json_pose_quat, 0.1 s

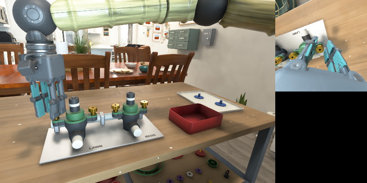R 674 403 920, 0 0 -100, 73 69 0, 31. Camera 221 424 1105, 79 -53 -31, -55 -83 4
{"arm": {"position": [0.674, 0.403, 0.920], "rotation": [0.000, -0.395, -0.918, 0.002], "gripper": 0.031}}

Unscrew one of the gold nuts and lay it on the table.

{"arm": {"position": [0.680, 0.407, 0.919], "rotation": [0.001, -0.599, -0.801, 0.002]}}
